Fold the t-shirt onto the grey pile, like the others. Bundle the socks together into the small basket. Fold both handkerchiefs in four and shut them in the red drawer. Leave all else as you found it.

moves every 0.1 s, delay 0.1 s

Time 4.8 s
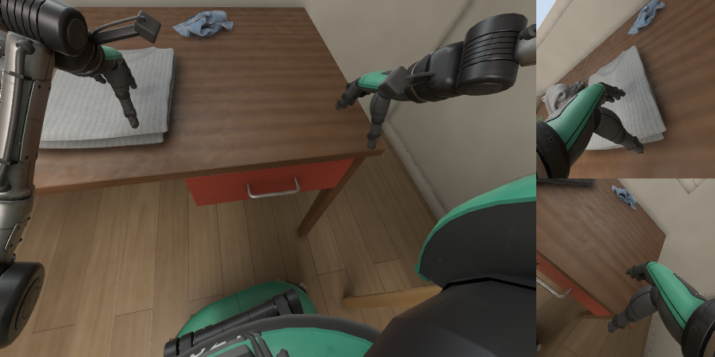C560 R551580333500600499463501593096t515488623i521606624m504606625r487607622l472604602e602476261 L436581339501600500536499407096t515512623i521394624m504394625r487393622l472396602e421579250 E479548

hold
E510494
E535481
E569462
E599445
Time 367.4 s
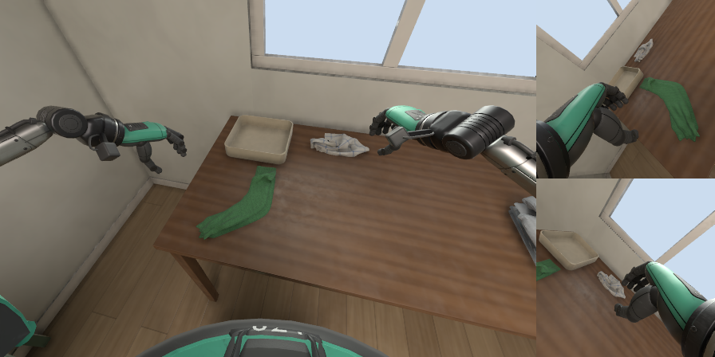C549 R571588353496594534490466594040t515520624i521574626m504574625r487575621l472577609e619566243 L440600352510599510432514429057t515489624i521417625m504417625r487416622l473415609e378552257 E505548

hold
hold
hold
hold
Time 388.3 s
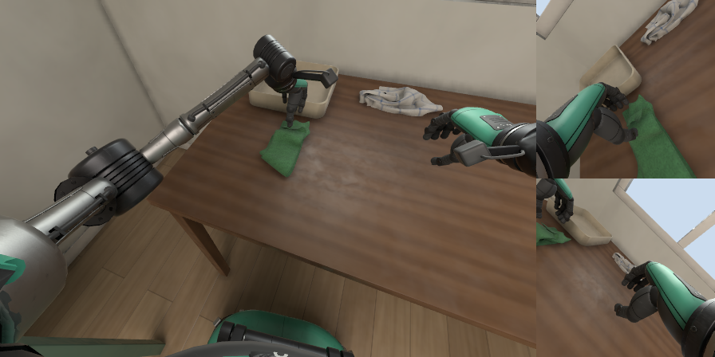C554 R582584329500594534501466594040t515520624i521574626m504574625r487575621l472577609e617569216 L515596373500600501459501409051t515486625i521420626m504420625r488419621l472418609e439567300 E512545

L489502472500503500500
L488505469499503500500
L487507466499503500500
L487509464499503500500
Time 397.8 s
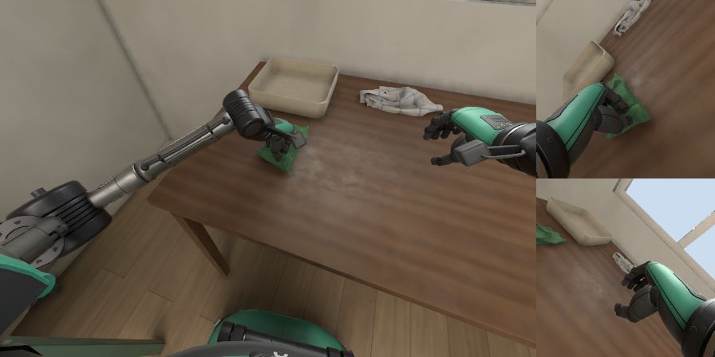C554 R582583329500594534501466594040t515520624i521574626m504574625r487575621l472577609e617569216 L505607348500600500445500417002t514462625i518444626m504445625r488449622l472448609e418576288 E512545

L503481510500497500500
L505484513500497500500
L506485517500496500500
L508486520500496500500
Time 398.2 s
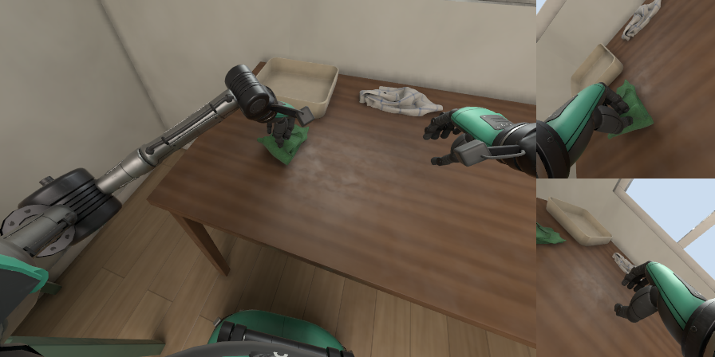C554 R582583329500594534501466594040t515520624i521574626m504574625r487575621l472577609e617569216 L507599353500600500448500415002t514462625i518444626m504445625r488449622l472448609e422574292 E512545

L509489523500495500500
L509492523500495500500
L509495523500496500500
L508498522501496500500
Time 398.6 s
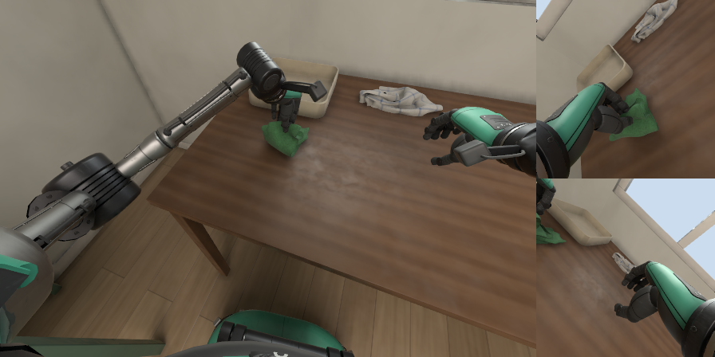C554 R582584329500594534501466594040t515520624i521574626m504574625r487575621l472577609e617569216 L511595363499600499454499411002t514462625i518444626m504445625r488449622l472448609e430571297 E512545

L508502520501496500500
L507506519501496500500
L507510520501496500500
L507514520500496500500
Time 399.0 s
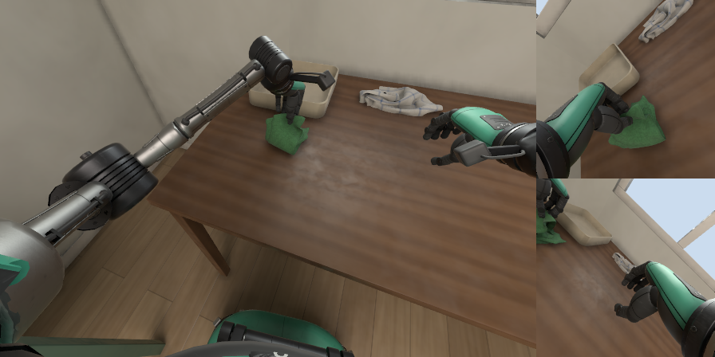C554 R582583329500594534501466594040t515520624i521574626m504574625r487575621l472577609e617569216 L514597372499600500459499409002t514461625i518444626m504445625r488449622l472448609e437568300 E512545

L507515518500496500500
L506514515501496500500
L504512511
L502506506
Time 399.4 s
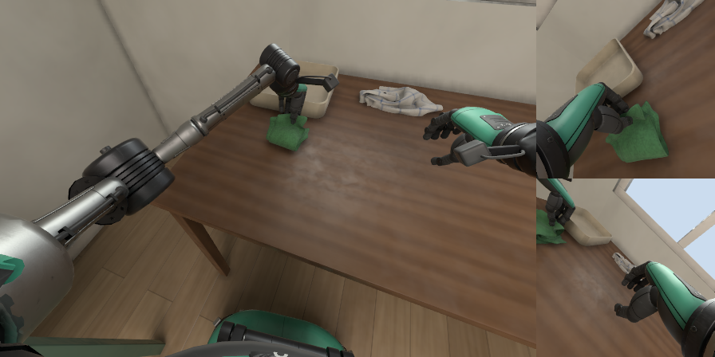C554 R582584329500594534501466594040t515520624i521574626m504574625r487575621l472577609e617569216 L517603379499600499464499407002t514461625i518444626m504445625r488449622l472448609e444567301 E512545

hold
hold
L500500499
L500501499
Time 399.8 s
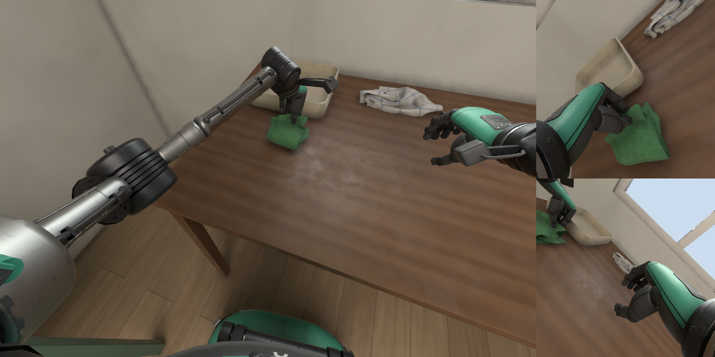C554 R582583329500594534501466594040t515520624i521574626m504574625r487575621l472577609e617569216 L517604380499600500464500407002t514461625i518444626m504445625r488449622l472448609e446567301 E512545

L500503500
L500505501
L500504500
hold
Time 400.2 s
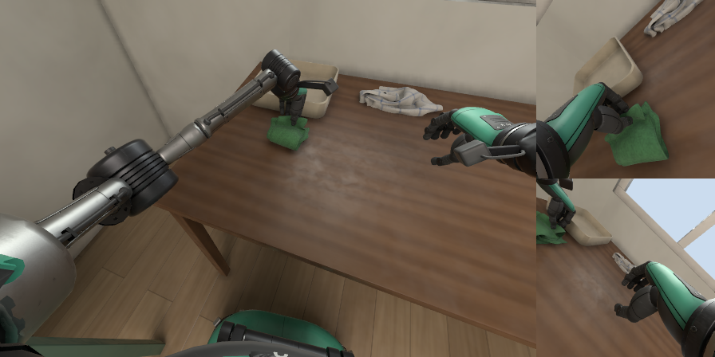C554 R582584329500594534501466594040t515520624i521574626m504574625r487575621l472577609e617569216 L517605380499600500464500407002t514461625i518444626m504445625r488449622l472448609e446567301 E512545

L500500500
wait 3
Lt504481492i502508496m501500498r499495500l499494501
Lt502503498i502493499m500489500r499483501l499487501
Lt501518500i502483500m500483501r500479500l500479500
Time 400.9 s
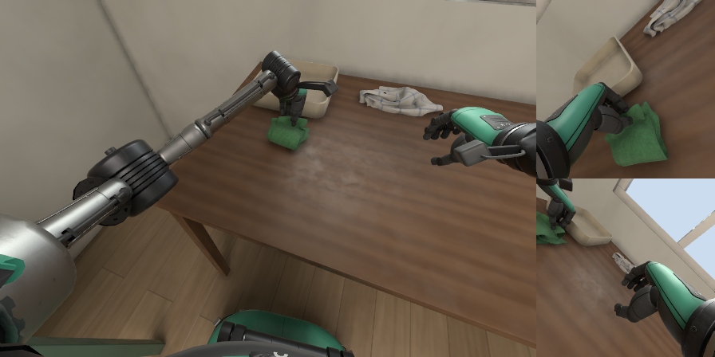C554 R582584329500594534501466594040t515520624i521574626m504574625r487575621l472577609e617569216 L517606380499600500464500407002t514461625i519444626m504444625r487448622l472447609e446567301 E512545

Lt500523501i501482500m500483501r501485499
Lt500520501i500486500r501491499
Lt500508500i500495500m500496500r500495499l501494499
Lt500501500
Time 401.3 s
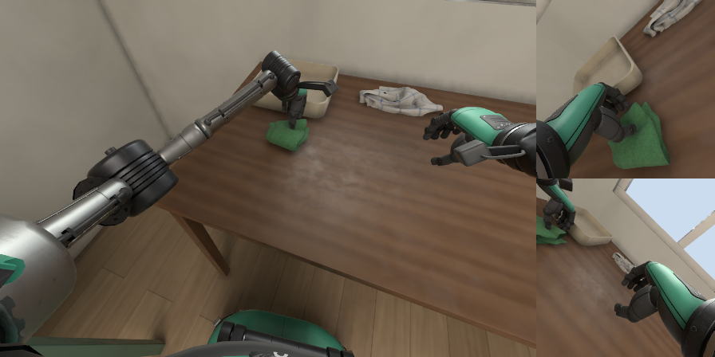C554 R582584329500594534501466594040t515520624i521574626m504574625r487575621l472577609e617569216 L517606380499600500464500407041t515481625i521425625m504425626r488428622l472427610e446567301 E512545

Li500501500
hold
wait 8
L499498499t500505500i500495500m500495500r500494500l500494500
L499497499t500511500i500489500m500490500r500489500l500489500
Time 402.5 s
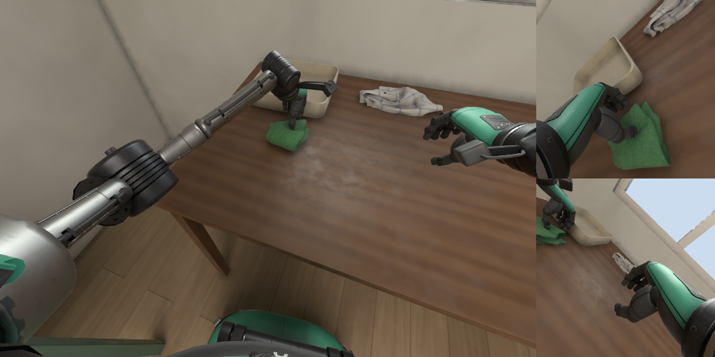C554 R582584329500594534501466594040t515520624i521574626m504574625r487575621l472577609e617569216 L517606380499600500464500407042t515482625i521425625m504424626r487425621l472423609e446567301 E512545

L499496499t500514500i500486500m500487500r500486500l500487500
L499495499
L499495498
L499495498i500499500l500499500
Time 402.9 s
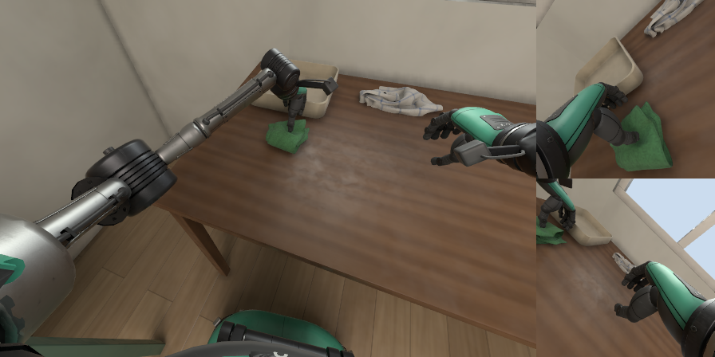C554 R582584329500594534501466594040t515520624i521574626m504574625r487575621l472577609e617569216 L517604380499600500464500407068t515494625i521411625m504412626r487411621l472409608e445567301 E512545

L499495499
L499495499
L499496499
L499497499
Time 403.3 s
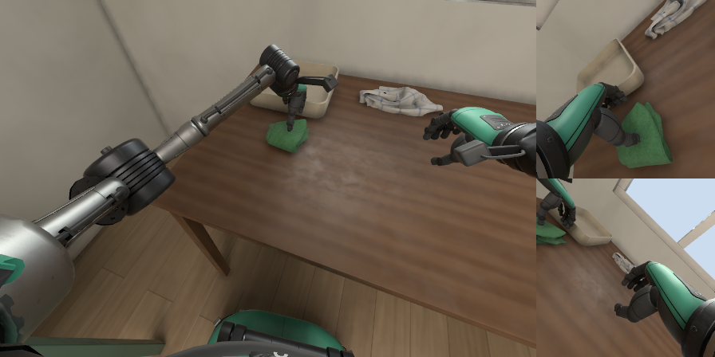C554 R582584329500594534501466594040t515520624i521574626m504574625r487575621l472577609e617569216 L516602379499600500464500407071t515496625i521410625m504411626r487410621l472408608e445567301 E512545

L499498499
hold
hold
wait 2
L498502498
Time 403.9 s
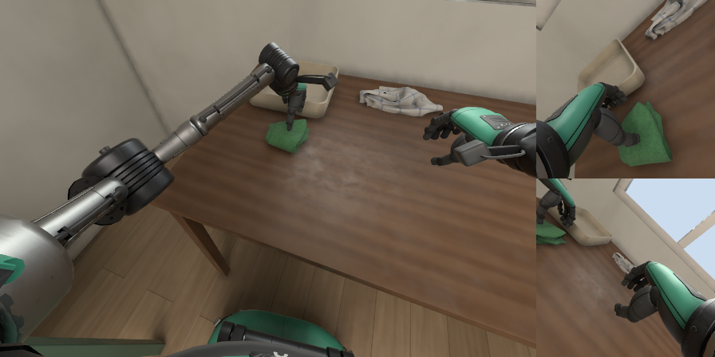C554 R582584329500594534501466594040t515520624i521574626m504574625r487575621l472577609e617569216 L516601379499600500464500407071t515496625i521410625m504411626r487410621l472408608e444567301 E512545

L497505496e493501499
L496507494
L496506494
hold
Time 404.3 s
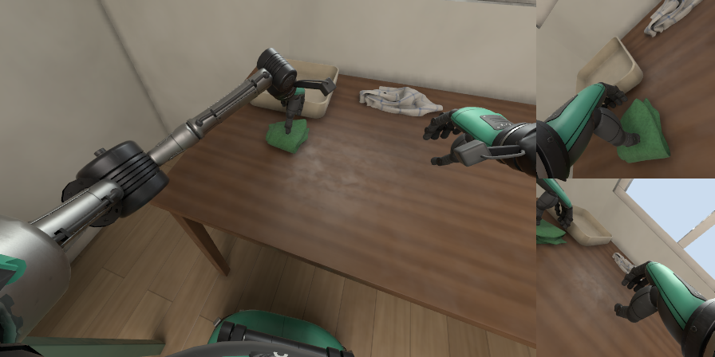C554 R582584329500594534501466594040t515520624i521574626m504574625r487575621l472577609e617569216 L515604377499600500464500407071t515496625i521410625m504411626r487410621l472408608e442568300 E512545

L499501499
hold
hold
L500506500
L500512499
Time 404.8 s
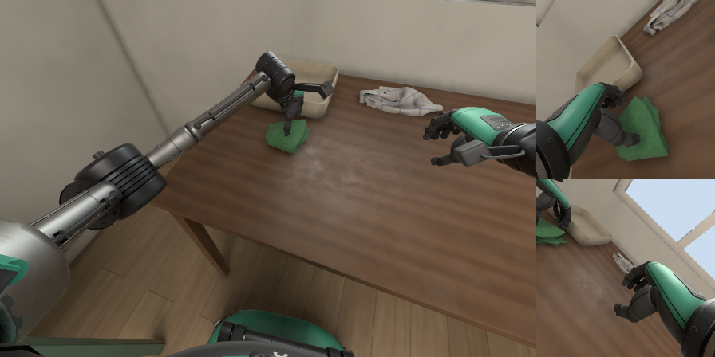C554 R582584329500594534501466594040t515520624i521574626m504574625r487575621l472577609e617569216 L514604377499600500464500407071t515496625i521410625m504411626r487410621l472408608e441569300 E512545

L499515499
L499513499
L500508499
L500503500
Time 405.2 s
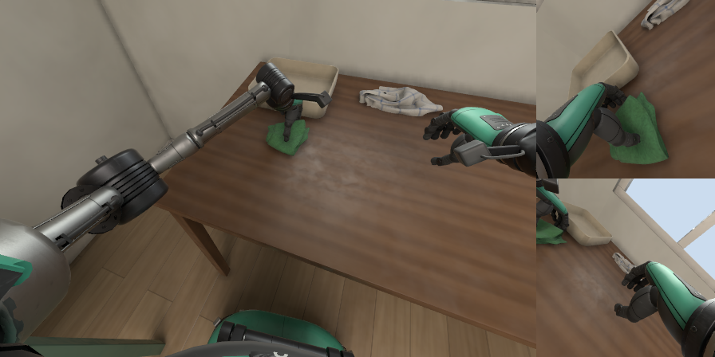C554 R582584330500594534501466594040t515520624i521574626m504574625r487575621l472577609e617569216 L514610377499600500464500407071t515497625i521410625m504411626r487410621l472408608e441570299 E512545

hold
Lt501499500
L499503500
L499505500
L499507500
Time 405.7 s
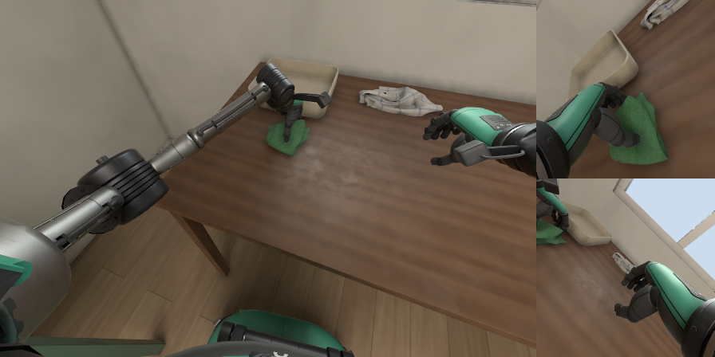C554 R582584330500594534501466594040t515520624i521574626m504574625r487575621l472577609e617569216 L514610377499600500464499407071t515497624i521410625m504411626r487410621l472408608e441570299 E512545

L500508500
L500500500t501498500
hold
L499501501
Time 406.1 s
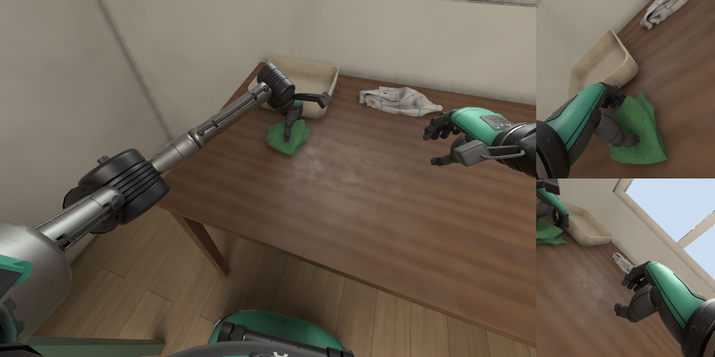C554 R582584330500594534501466594040t515520624i521574626m504574625r487575621l472577609e617569216 L515610377499600499464499407071t514496624i521410625m504411626r487410621l472408608e442570299 E512545

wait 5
Lt501498501
L499502500
L499503500
hold
L500503500t501498500
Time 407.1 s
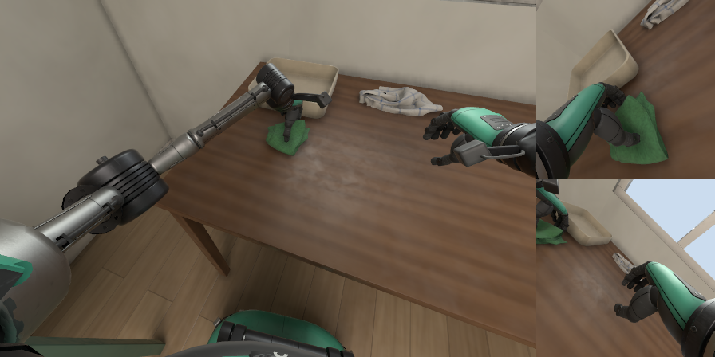C554 R582583330500594534501466594040t515520624i521574626m504574625r487575621l472577609e617569216 L514610377499600500464499407071t515496625i521410625m504411626r487410621l472408608e441571299 E512545

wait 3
Lt501497500i500501500m500502499r500502500l500502501
Lt500495500i500505500m500505500r500505500l500505501
Lm500505500r500505500
Lt500494500i500505500m500505500r500505500l500505500
L499503501i500505500m500505500r500505500l500504500
Li500505500m500505500r500505500l500504500
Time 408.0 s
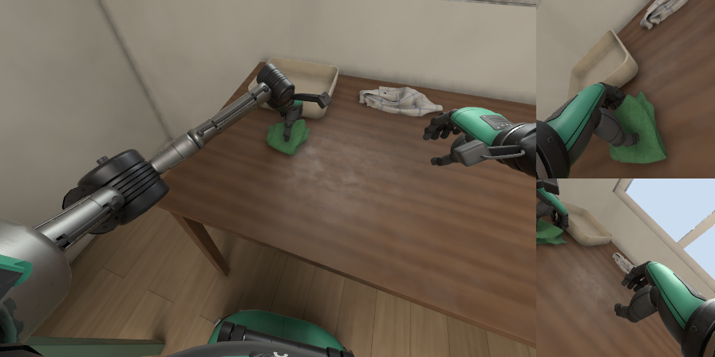C554 R582583330500594534501466594040t515520624i521574626m504574625r487575621l472577609e617569216 L514610377499600500464499407064t514494624i521415625m504416626r487415621l472414609e441571299 E512545

Lt501494500i500505500m500505500r500505500l500505500
Li500505500m500505500r500505500
Lt501494500i500505500m500505500r500505500l500504500
Lt500494500i500505500m500505500r500505500l500505500
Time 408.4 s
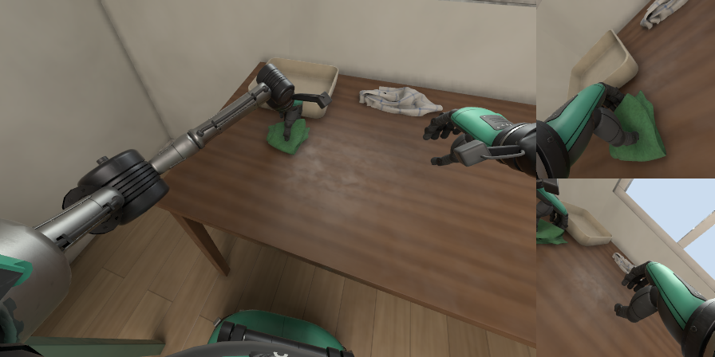C554 R582583330500594534501466594040t515520624i521574626m504574625r487575621l472577609e617569216 L514610377499600500464499407055t515492624i521421625m504422625r487421621l472420609e441571299 E512545

Lt500494501i500505500m500505500r500505500
L500503501t501493501i500505500m500505500r500505500l500505500
L500504501i500505500m500505500r500505500l500505500
Lt501494500i500505500m500505500r500505500l500505500
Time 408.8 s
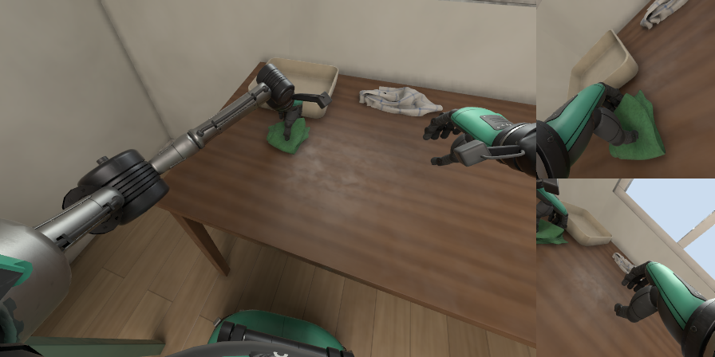C554 R582583330500594534501466594040t515520624i521574626m504574625r487575621l472577609e617569216 L514610377499600500464499407047t514490625i521428625m504428625r487428621l472425609e442571299 E512545

Lt501494500i500505500m500505500r500505500l500505500
L499503500t501498500i500505500m500505500r500505500l500505500
Li500506500m500506500r500505500l500505500
L499504501i500506500m500506500r500505500l501506500
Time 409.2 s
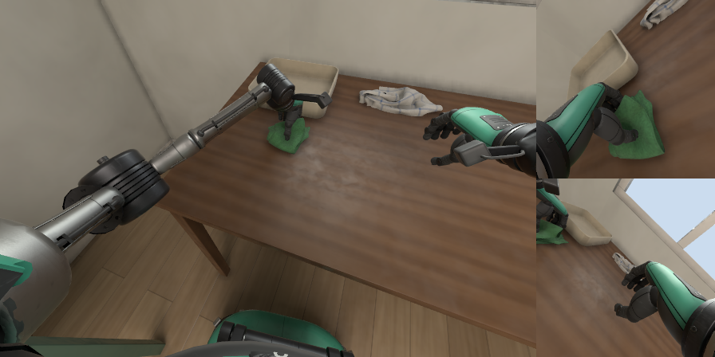C554 R582583330500594534501466594040t515520624i521574626m504574625r487575621l472577609e617569216 L514610377499600500464499407039t514489625i521434626m504435626r487434621l472432609e442571299 E512545

Li500506500m500506500r500505500l501506500
Li500506500m500506500r500505500l500506500
Li500506500m500506500r500505500l500505500
Li500507500m500506500r500505500l500505500
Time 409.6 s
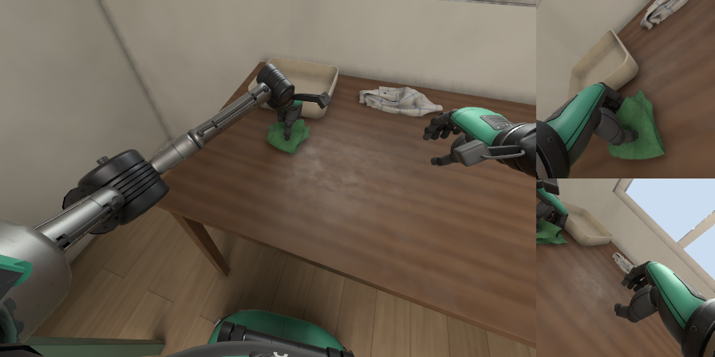C554 R582583330500594534501466594040t515520624i521574626m504574625r487575621l472577609e617569216 L514610377499600500464499407033t514489625i521440626m504442626r487440622l473439609e442571299 E512545

Li500507500m500506500r500505500l500506500
Li500508499m500507499r500505500l500506500
Li500508498m500507499r500505500l500506500
Lt501483498i499508497m500504498r500507500l500505500
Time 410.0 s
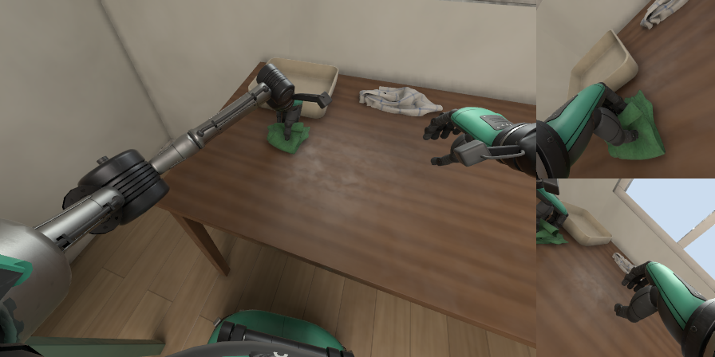C554 R582583330500594534501466594040t515520624i521574626m504574625r487575621l472577609e617569216 L514610377499600500464499407027t514490625i521447626m504448626r487446622l472446610e441571299 E512545

L499503500t502471496i499511496m501505497
Lt503461491i498515493m501507496
Li498514493m501508496
L499504501t504471491
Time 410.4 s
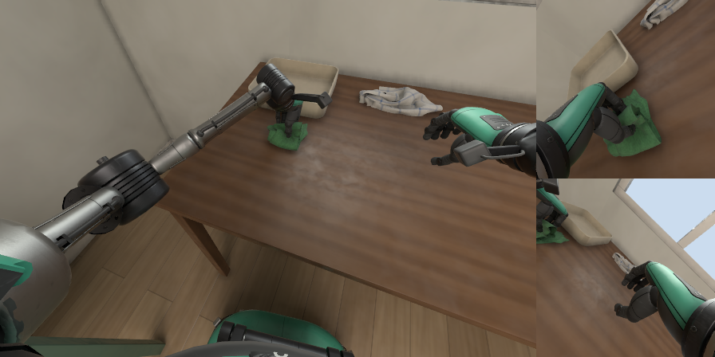C554 R582583330500594534501466594040t515520624i521574626m504574625r487575621l472577609e617569216 L514610377499600500464499407007t514476624i521454624m504452625r487452622l472451610e441571299 E512545

Lt504471491m500509496
hold
Lt504470490
hold
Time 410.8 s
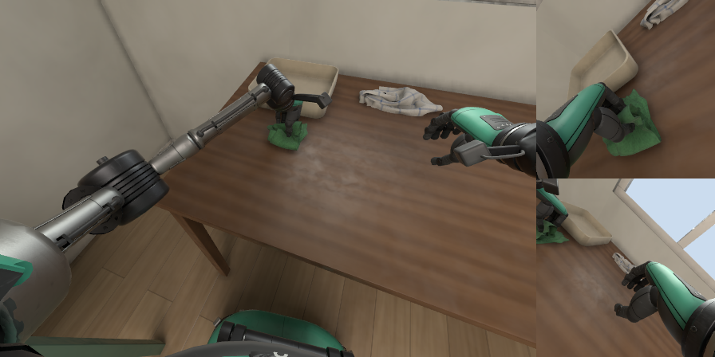C554 R582583330500594534501466594040t515520624i521574626m504574625r487575621l472577609e617569216 L514610377499600500464500407005t514474624i522454624m502453625r487453622l472451610e441571299 E512545

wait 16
L499503501
hold
L499504501
hold
hold
hold
L499495501501499500500
L498489501
L498480501502498499500
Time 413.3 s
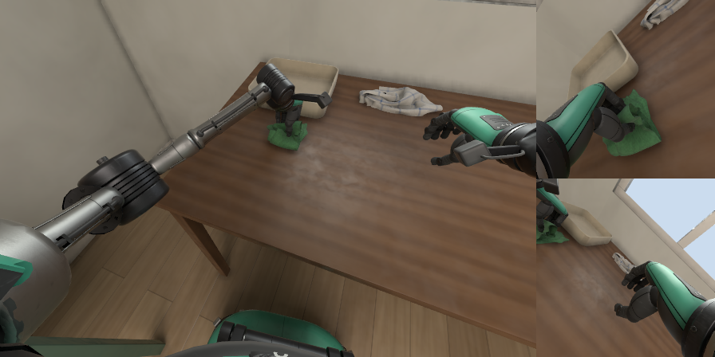C554 R582583330500594534501466594040t515520624i521574626m504574625r487575621l472577609e617569216 L514609377499600500465500406005t514474624i522454624m502453625r487453622l472451610e441571299 E512545

L498472500503497498500
L499467499504497499500
L499467499503498499500t504471490
L498467499503498499500
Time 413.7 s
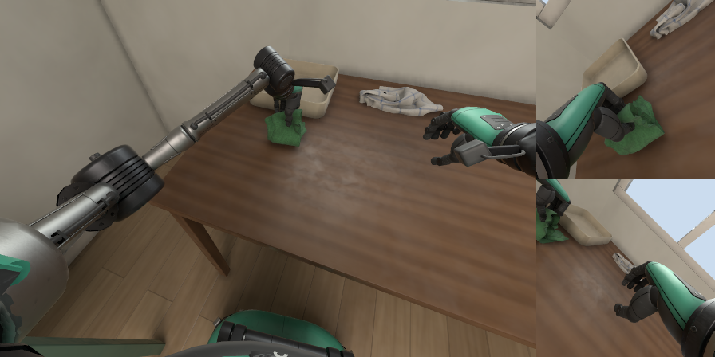C554 R582583329500594534501466594040t515520624i521574626m504574625r487575621l472577609e617569216 L514599377501600504468504405005t514473624i522454624m502453626r487453622l472451610e440569300 E512545

L498468500503498499500
L498468500503498499500
L499467499503498499500
L498467499503497499500
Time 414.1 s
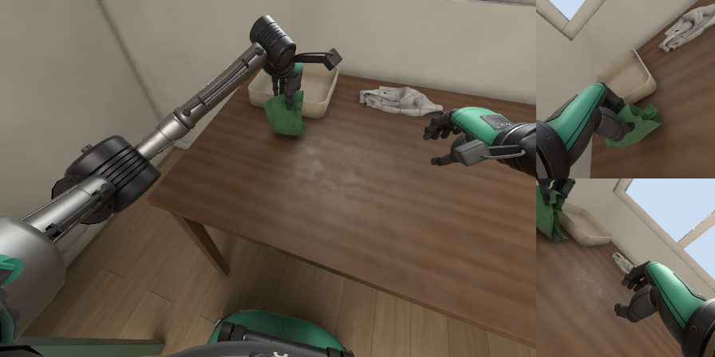C554 R582584329500594534501466594040t515520624i521574626m504574625r487575621l472577609e617569216 L513585377502600509471509405005t514473624i522453624m502453626r487453622l472451610e439565301 E512545

L499469499502497499500e500487506
L499474500502498499500
L499482500
L499491499
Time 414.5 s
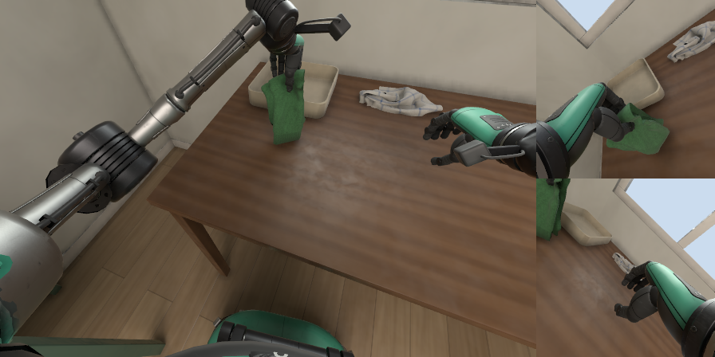C554 R582584330500594534501466594040t515520624i521574626m504574625r487575621l472577609e617569216 L512572377503599513475513404005t514473624i522453624m502453626r487453622l472451610e439561304 E512545

hold
L500499500
hold
hold
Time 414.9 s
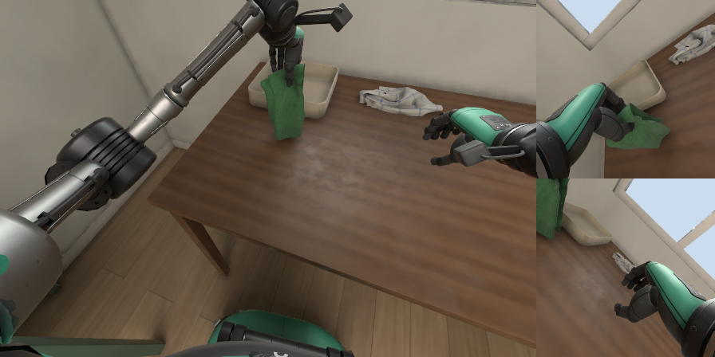C554 R582584329500594534501466594040t515520624i521574626m504574625r487575621l472577609e617569216 L512569377503599513475513404005t514473624i522453624m502453626r487453622l472451610e439560304 E512545

hold
hold
hold
hold
